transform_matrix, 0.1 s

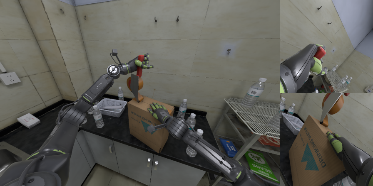R 533 168 1039, 35 30 -89, 69 56 46, 29, tips 54 104 75, 27 143 97, 5 154 101, -18 146 97, -40 123 85. L 615 245 1374, 25 -97 1, -92 -24 -32, 8, tips -2 -24 121, 22 -57 73, 12 -38 65, -8 -35 63, -20 -33 61. Base. Head 29 28. Camera 100 45 1464, 78 42 -47, 48 -88 0
right matrix: -0.640 0.685 0.347 0.533 0.768 0.565 0.302 0.168 0.011 0.460 -0.888 1.039; gripper: 0.029; thumb: 0.054 0.104 0.075; index: 0.027 0.143 0.097; middle: 0.005 0.154 0.101; ring: -0.018 0.146 0.097; little: -0.040 0.123 0.085
left matrix: -0.311 -0.917 0.251 0.615 -0.071 -0.241 -0.968 0.245 0.948 -0.319 0.010 1.374; gripper: 0.008; thumb: -0.002 -0.024 0.121; index: 0.022 -0.057 0.073; middle: 0.012 -0.038 0.065; ring: -0.008 -0.035 0.063; little: -0.020 -0.033 0.061
base: 0.000 0.000 0.000
head: 0.498 0.489

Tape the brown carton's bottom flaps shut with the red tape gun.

right matrix: -0.643 0.694 0.324 0.533 0.766 0.579 0.280 0.167 0.006 0.428 -0.904 1.029; gripper: 0.027; thumb: 0.056 0.102 0.076; index: 0.028 0.141 0.100; middle: 0.005 0.150 0.106; ring: -0.018 0.144 0.099; little: -0.040 0.122 0.086
left matrix: -0.303 -0.924 0.235 0.617 -0.070 -0.224 -0.972 0.226 0.950 -0.311 0.003 1.364; thumb: -0.003 -0.026 0.121; index: 0.022 -0.058 0.072; middle: 0.012 -0.040 0.058; ring: -0.008 -0.036 0.057; little: -0.020 -0.034 0.058
base: 0.000 0.000 -0.001
head: 0.497 0.489
